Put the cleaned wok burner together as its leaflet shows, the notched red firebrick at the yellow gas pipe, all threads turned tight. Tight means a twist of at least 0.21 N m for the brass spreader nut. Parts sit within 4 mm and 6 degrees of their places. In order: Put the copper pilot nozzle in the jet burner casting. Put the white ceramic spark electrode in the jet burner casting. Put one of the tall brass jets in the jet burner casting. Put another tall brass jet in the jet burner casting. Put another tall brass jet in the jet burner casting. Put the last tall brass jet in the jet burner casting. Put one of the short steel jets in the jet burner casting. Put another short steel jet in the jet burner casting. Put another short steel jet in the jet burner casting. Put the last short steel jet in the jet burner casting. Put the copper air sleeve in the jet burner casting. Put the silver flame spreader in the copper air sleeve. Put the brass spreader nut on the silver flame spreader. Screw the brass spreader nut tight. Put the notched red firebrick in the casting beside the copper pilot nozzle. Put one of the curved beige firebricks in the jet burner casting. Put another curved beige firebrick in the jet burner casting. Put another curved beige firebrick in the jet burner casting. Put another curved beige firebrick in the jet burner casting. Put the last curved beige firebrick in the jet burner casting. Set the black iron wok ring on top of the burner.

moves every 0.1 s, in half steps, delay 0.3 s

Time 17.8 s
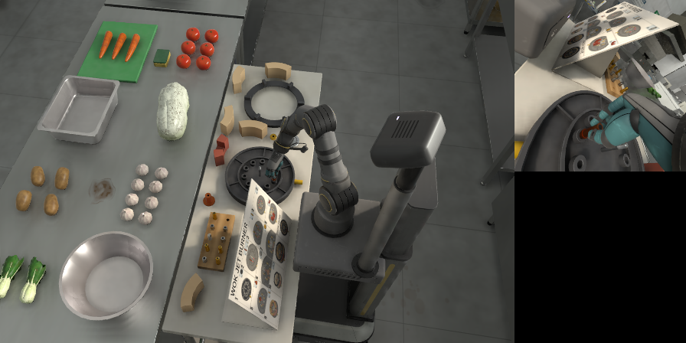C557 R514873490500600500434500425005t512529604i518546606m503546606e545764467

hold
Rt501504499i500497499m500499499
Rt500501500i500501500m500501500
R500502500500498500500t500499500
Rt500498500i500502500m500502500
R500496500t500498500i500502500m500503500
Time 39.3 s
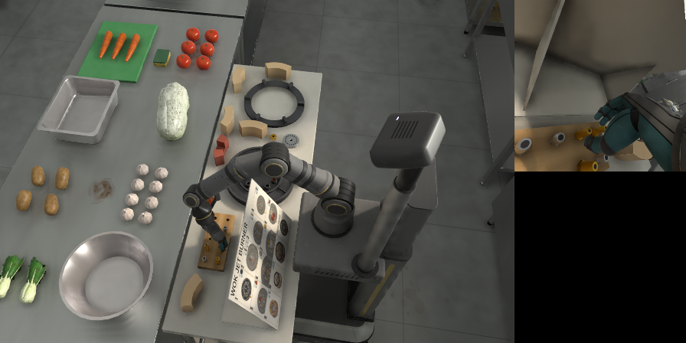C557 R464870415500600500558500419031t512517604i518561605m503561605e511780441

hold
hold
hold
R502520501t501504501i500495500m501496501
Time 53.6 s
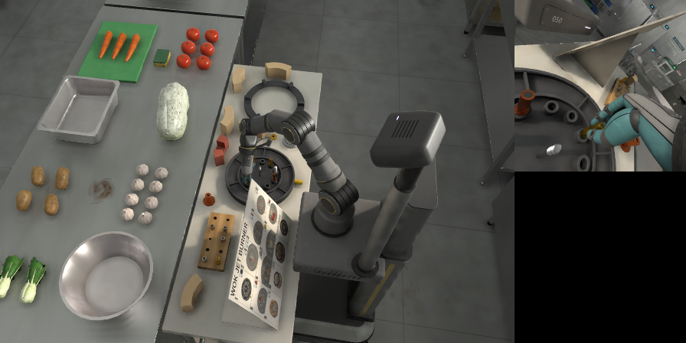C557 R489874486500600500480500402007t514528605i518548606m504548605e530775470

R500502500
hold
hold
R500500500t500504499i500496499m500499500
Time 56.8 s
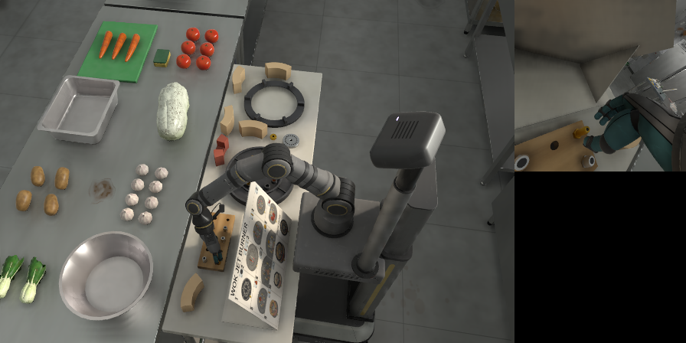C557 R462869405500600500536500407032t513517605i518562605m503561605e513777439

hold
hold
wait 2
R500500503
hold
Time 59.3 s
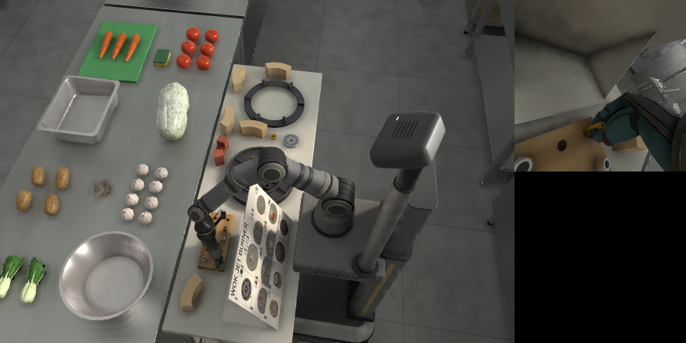C557 R463878404500600500536500407007t513530605i517550606m503550606e510782440

R500386510e542448493
R500376517
R499370529
R500370542498500499500t501508498
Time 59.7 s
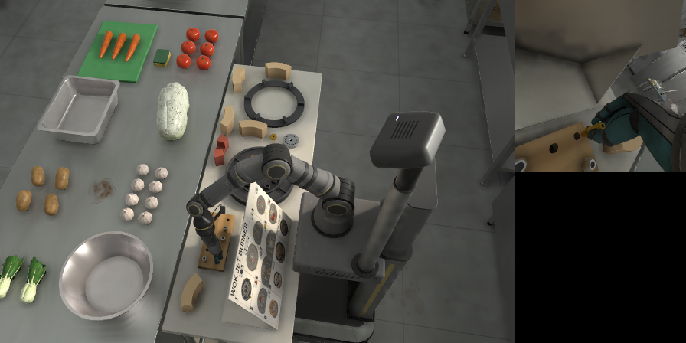C557 R463867404500600500536500407007t512529605i518549605m503549605e513777439

R499374560i500495499
R500382583498502499500t501509498m501497499
R500400608i499494498
R500420632
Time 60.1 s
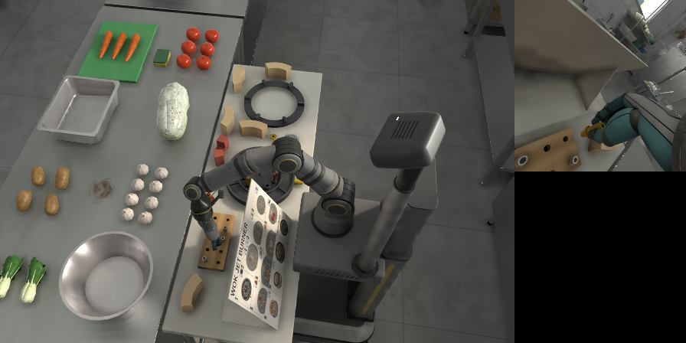C557 R463844410500600500536500407007t512530605i518549606m503550605e522767440

R503446652501502498500
R509466663
R526480668501502498500
R544484666500504500500
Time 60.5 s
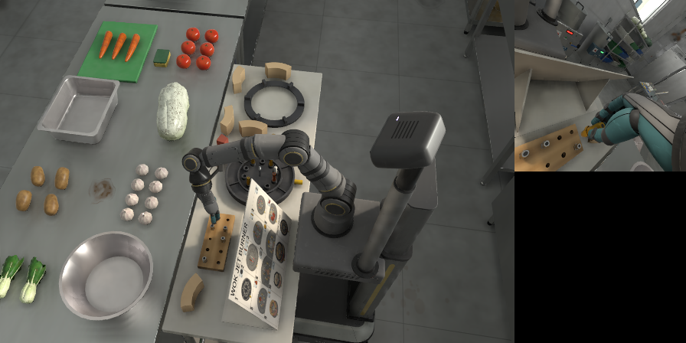C557 R463831426500600499535499406007t512530605i518549606m504550606e526765443

R570486657
R592486644
R617486622
R632492604501502498500
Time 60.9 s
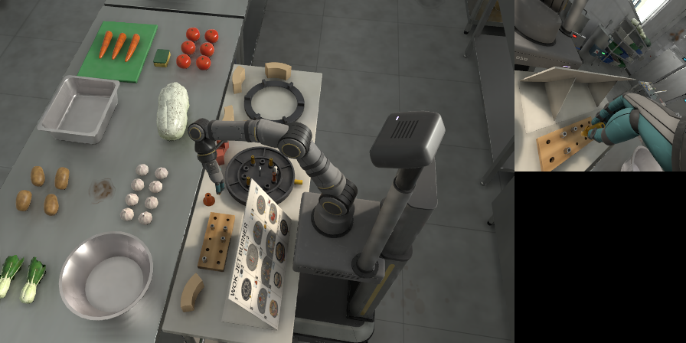C557 R467828452500600500534500406007t512530605i518549606m504550606e527766450

R635512586
R628538571
R608570555
R586592541
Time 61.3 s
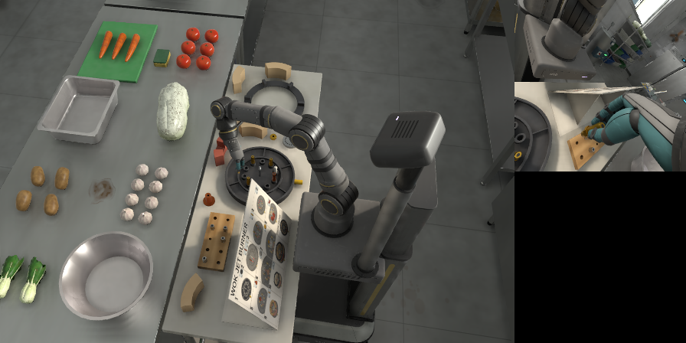C557 R487826473499600500532500405007t512530605i518549606m504550606e538761454

R562608530
R545614522
R531614515e475524529
R522612511e469528530
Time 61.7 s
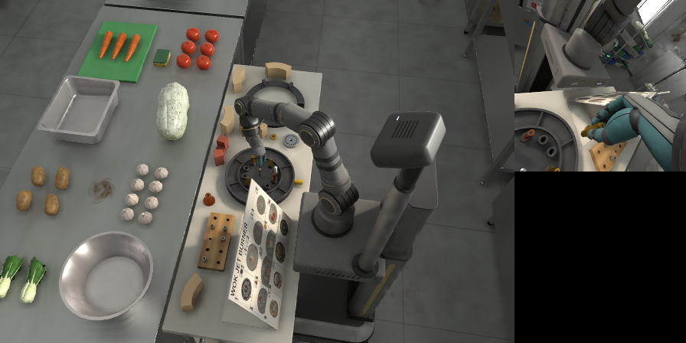C557 R502837481500600500532500405007t512530605i518549606m504550606e542760455

R514606505
R508600503
R504584501
R503566500
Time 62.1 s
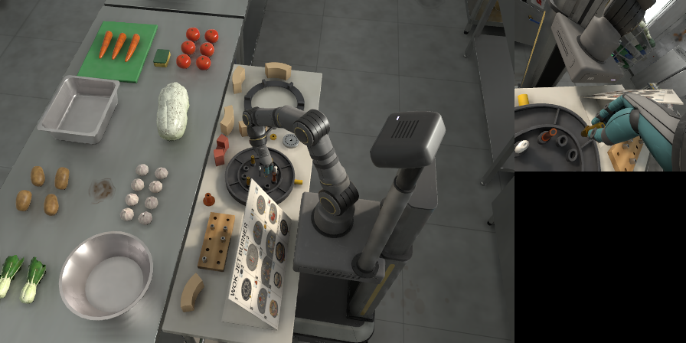C557 R507857483500600499532499405007t512530605i518549606m504550606e538764461

R502540501
hold
hold
hold
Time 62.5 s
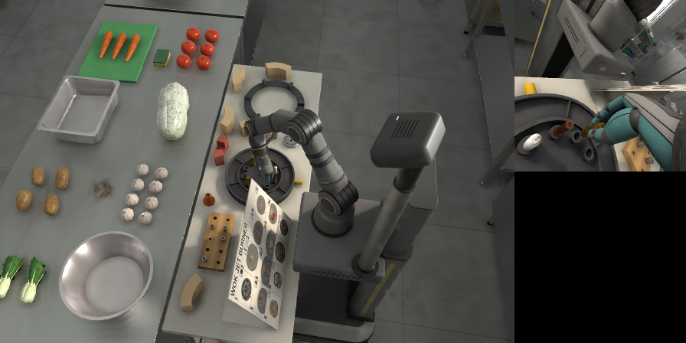C557 R508868483500600500532499405007t512530605i518549606m504550606e535768465

Ri500495499m500496498
hold
hold
hold
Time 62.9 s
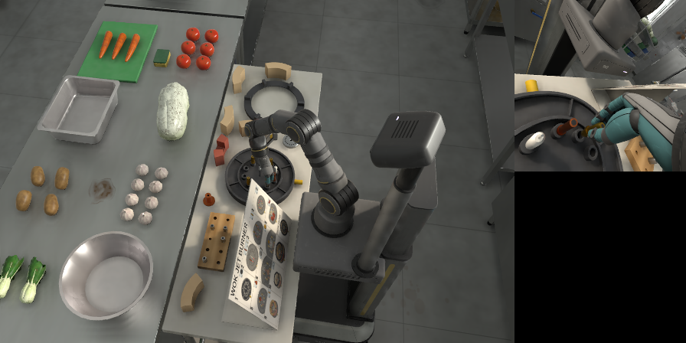C557 R508870484500600500532500405007t512530605i518549606m504550606e534769466

R500500497
hold
hold
hold
hold
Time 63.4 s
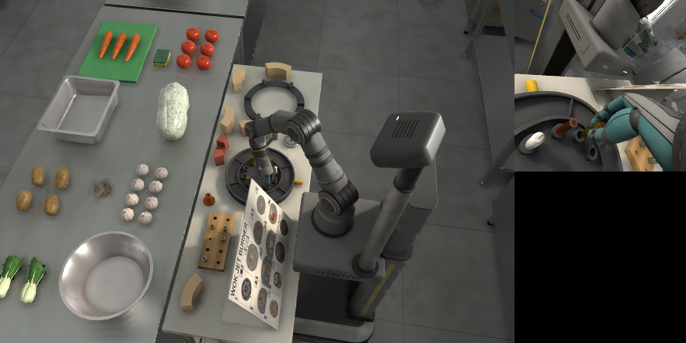C557 R508870484500600500532500405007t512530605i518549606m504549605e534769466

R500502503
R500504503
R502510501
R502514501
R499518502
R496520502
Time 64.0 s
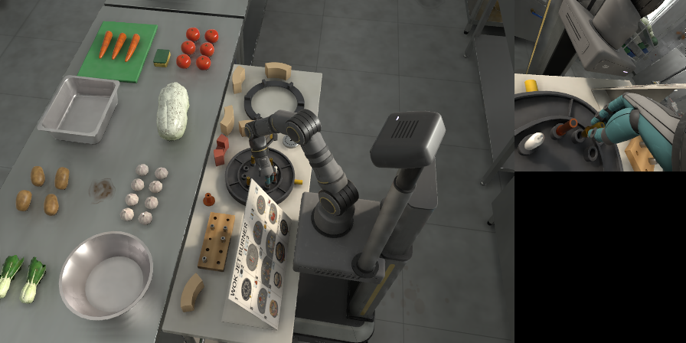C557 R508871484500600500532500405007t512530605i518549606m504549605e534769466

R496520499
R498518499
hold
hold
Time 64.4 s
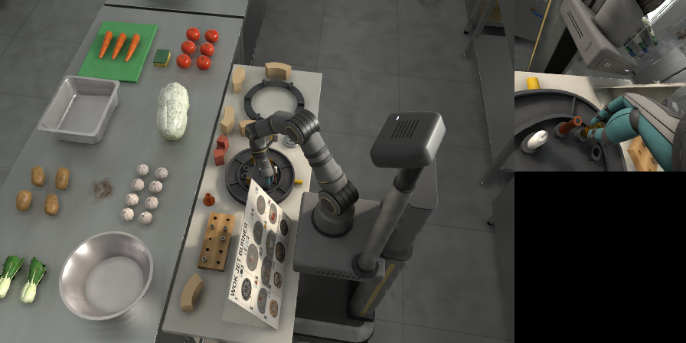C557 R508873484500600500532500405007t512530605i518549606m504549605e533771467

hold
R498502499t501506498i499496499m500497499
Rt500502500i500499500m500499500
Rt500499500i500501500m500501500
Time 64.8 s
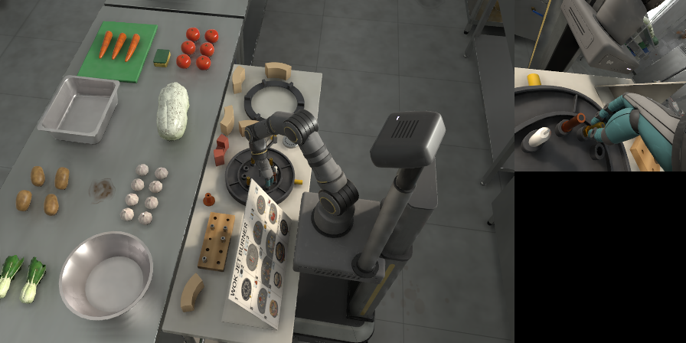C557 R508875484500600500532500405007t513530605i518548606m504549605e532772468

R498502499500498500500t500499500i500502500m500502500
R499498502t500499500i500502500m500503500
R499492502t500498500i500503500m500503500
R499478502t500494499i500506499m500505500
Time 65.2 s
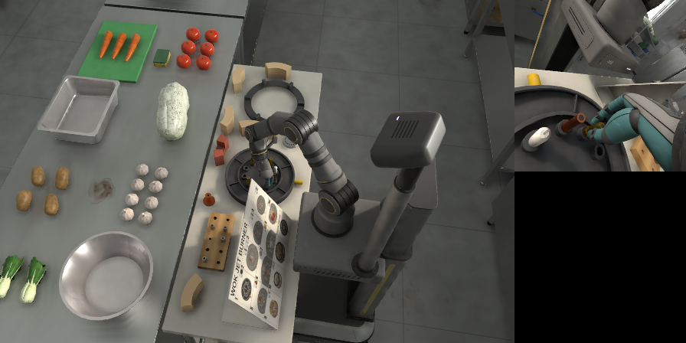C557 R508875484500600500532500405009t513528606i518549606m503549605e532772468

R496462499500502500500t500490499i500510499m500510500
R480442493t500491499i500510499m500510500
R458428483500498500500i500506500m500506500
R417444468500494500500
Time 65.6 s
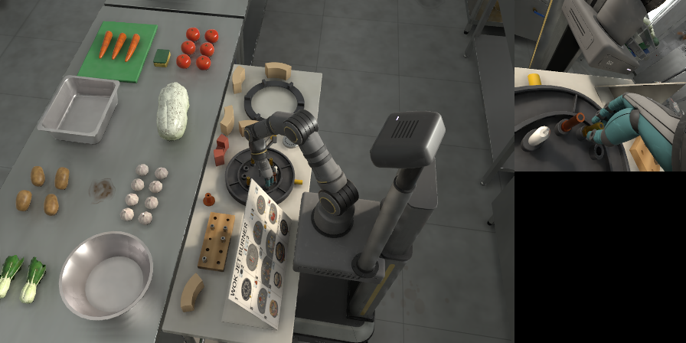C557 R507874484500600500533500406015t512526605i518553606m503553605e532771467

R381472453500488500500
R356498437498486499500i499500500
R348510427500484500500
R349514415499484502500
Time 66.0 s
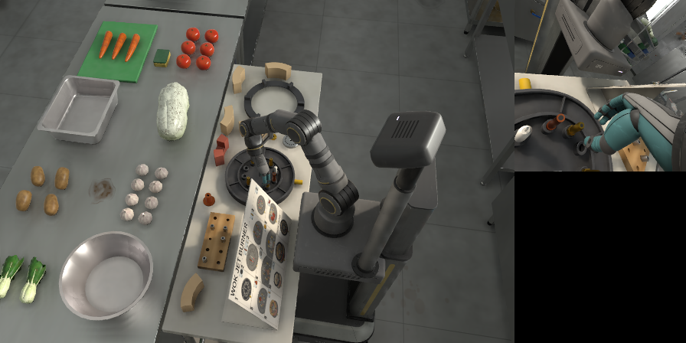C557 R502865482500600500533500406032t512517604i518562605m503562605e534768464

R359516402499482502500
R387518383499480502500
R421522366499476502500e448532446
R470522356500476503500
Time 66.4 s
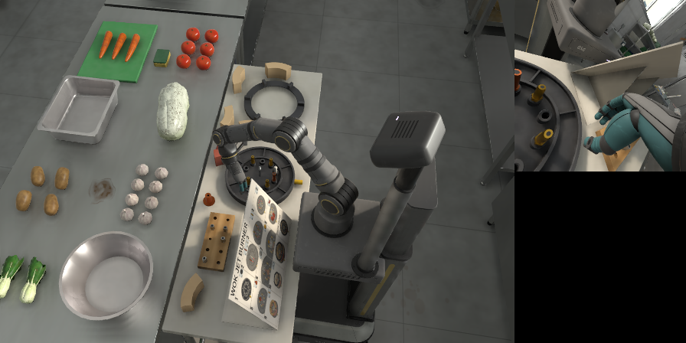C557 R479865471501600500541500409033t512517604i517562605m503562605e523776462

R508524361500478503500
R523528391499484502500
R522532427500490500500
R513530465500494500500
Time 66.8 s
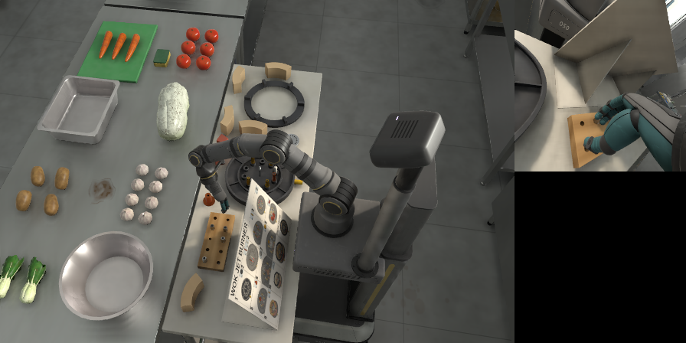C557 R464868452501600500552499415033t512517604i517562605m503562605e513782455

R506522485
hold
R501506498
hold
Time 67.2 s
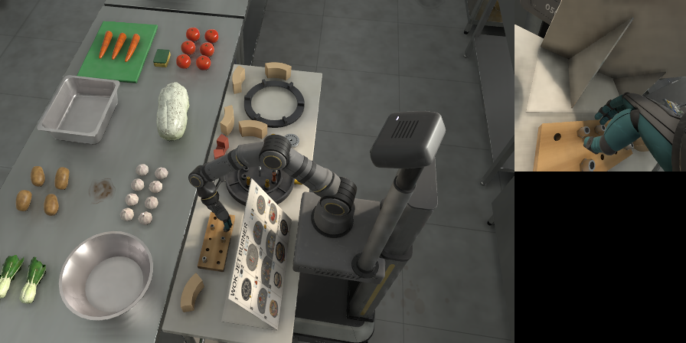C557 R467873437500600500558500419033t512517604i517562605m503562605e512781450

hold
hold
R502518501t500503500i500497500m500497500
R503534502t500505500i500495500m500495500
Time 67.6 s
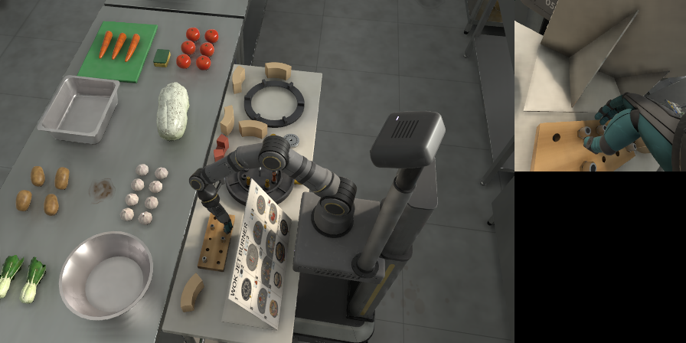C557 R468875436500600500559500419033t512517604i517562605m503562605e512781450

R503540502i500495500m500495500
R500532503t500504500i500495500m500495500
Rt500504500i500495500m500495500
R500508500t500504500i500495500m500495500
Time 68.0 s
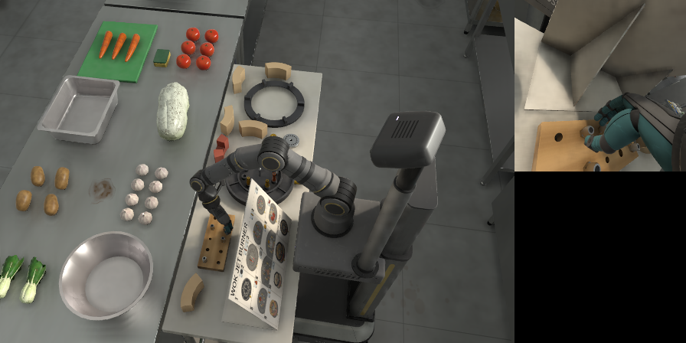C557 R468879437500600500559500419025t512521604i517558605m503558605e511783450

Rt500504500i500494500m500495500
Rt500504500i500494500m500495500
Rt500504500i500494500m500495500
Rt500499500i500499500m500495500
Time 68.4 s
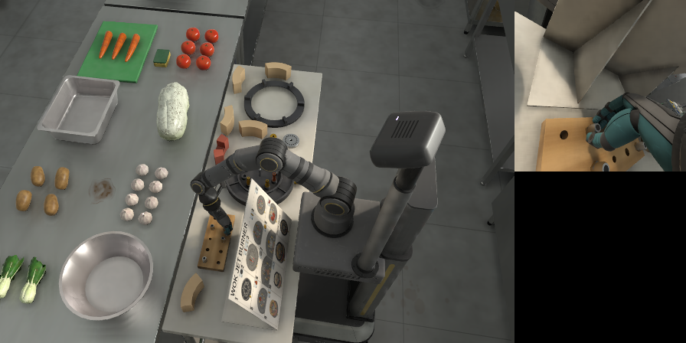C557 R468881437500600500559500419016t513524604i517552606m503553605e510784451

Rt500499500i500500499m500494500
Rt500505498i500495498m500499499
R499496502t501510498i500493498
R499490502t501509498i500494499
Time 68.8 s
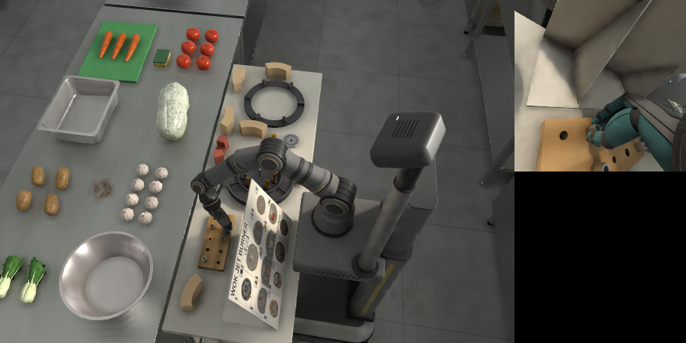C557 R468881436500600500559500419012t512524605i518550606m503548606e510784451

R499478502i500495499m500499499
R501462506500502500500t501506498
R500440527500510500500
R500426559498522499500
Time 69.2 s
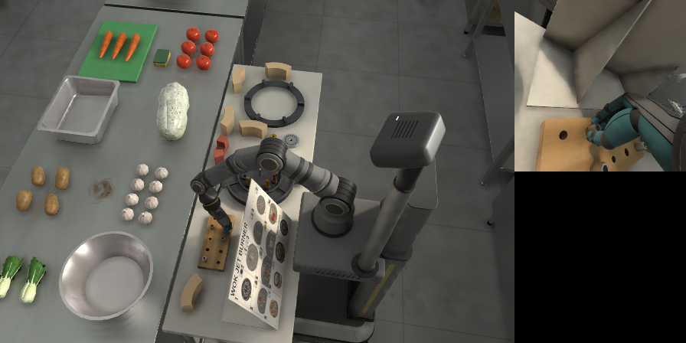C557 R468880437500600500559500419010t513526605i518549606m503548605e510784450

R503432603498538499500
R509448636498552499500t501507499i499494498
R523464658500560500500
R535472665500564500500
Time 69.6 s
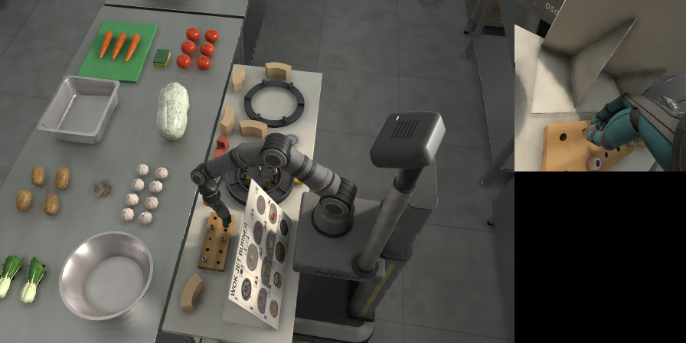C557 R468871442500600500553500415010t513526604i518549606m503548605e513780451

R552474665500564500500m500498499e549486552
R566476659500564500500
R582478654500562500500
R594480648501562498500t501508498i499493498
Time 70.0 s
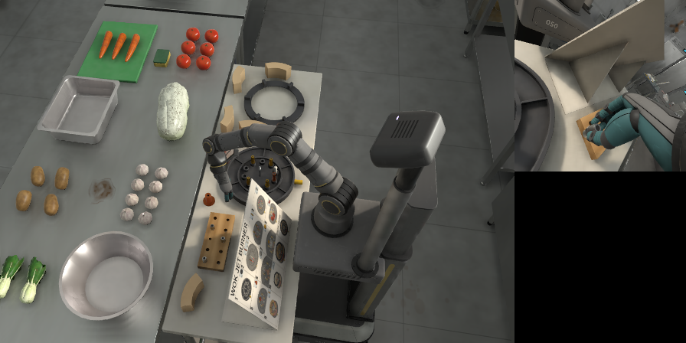C557 R472865469500600500519500402010t513526605i518549606m503548605e522776462

R603482642501560498500
R605488636501558498500
R600508622500552500500m501498499
R589532607500546500500
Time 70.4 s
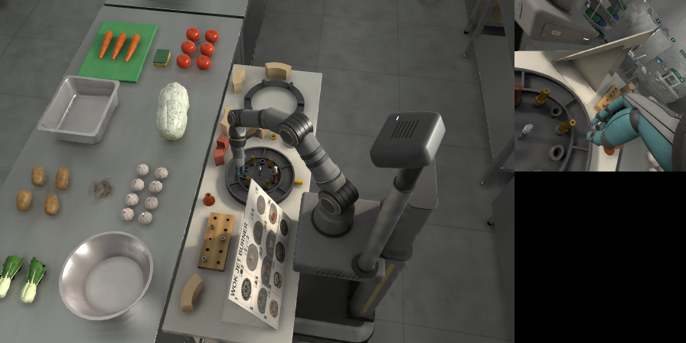C557 R484862490500600500489499401010t513526605i518548606m503548605e529775468

R563552577500532500500
R540562548501520498500
R518554523
R509538509
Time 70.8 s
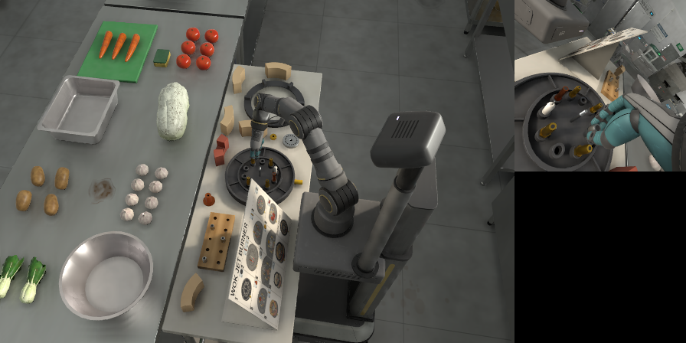C557 R499863509500600499461499408010t512526605i518548606m504548605e537775475

R503522502502502501500
R500510500
hold
hold
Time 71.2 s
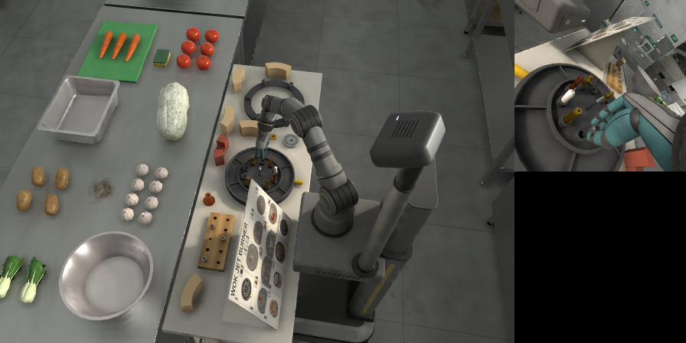C557 R503872514500600500456500410010t512526605i518548606m504548605e538780480

hold
R498500496
R497502493
R496504492
R496506495
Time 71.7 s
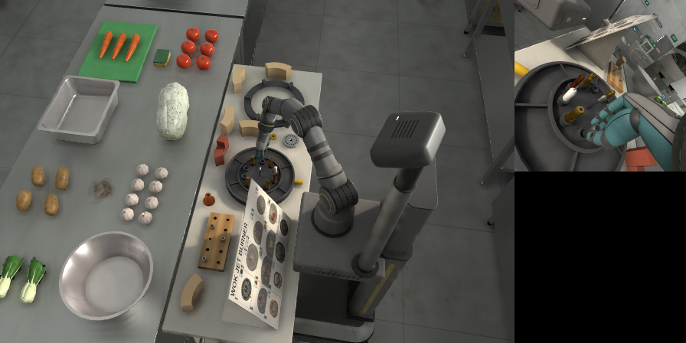C557 R503873514500600500455500411010t512526605i518548606m504548605e538780480

R498508499
R498512499
R499516502
R499520502
